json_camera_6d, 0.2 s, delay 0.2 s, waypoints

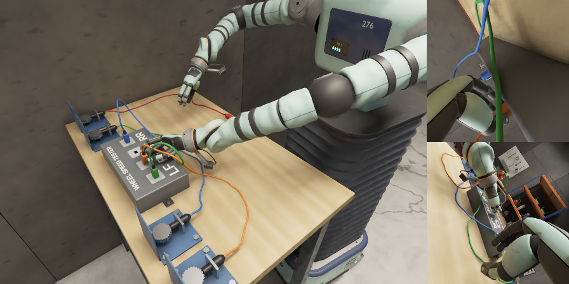R -94 -141 913, -30 86 41, -35 30 -89, 30, tips 12 18 104, 18 60 105, 4 60 106. L -180 44 723, -79 56 -26, 57 49 -66, 11, tips 10 -30 103, 17 -55 106, -1 -53 105. Base. Camera 546, -3 -79 -61
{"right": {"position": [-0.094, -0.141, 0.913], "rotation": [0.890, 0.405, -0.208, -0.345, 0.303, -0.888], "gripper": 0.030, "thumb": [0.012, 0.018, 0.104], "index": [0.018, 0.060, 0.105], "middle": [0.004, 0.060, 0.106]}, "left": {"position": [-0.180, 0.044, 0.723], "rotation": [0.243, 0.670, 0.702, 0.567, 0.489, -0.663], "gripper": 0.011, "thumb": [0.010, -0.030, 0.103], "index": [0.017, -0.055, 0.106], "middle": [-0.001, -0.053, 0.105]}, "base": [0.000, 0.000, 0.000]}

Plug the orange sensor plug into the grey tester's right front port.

{"right": {"position": [-0.095, -0.139, 0.912], "rotation": [0.891, 0.406, -0.205, -0.344, 0.308, -0.887], "gripper": 0.030, "thumb": [0.012, 0.017, 0.104], "index": [0.018, 0.061, 0.105], "middle": [0.004, 0.061, 0.105]}, "left": {"position": [-0.181, 0.060, 0.730], "rotation": [0.261, 0.665, 0.700, 0.573, 0.477, -0.666], "gripper": 0.001, "thumb": [0.019, -0.067, 0.078], "index": [0.016, -0.022, 0.089], "middle": [0.004, -0.034, 0.096]}, "base": [0.000, 0.000, 0.001]}
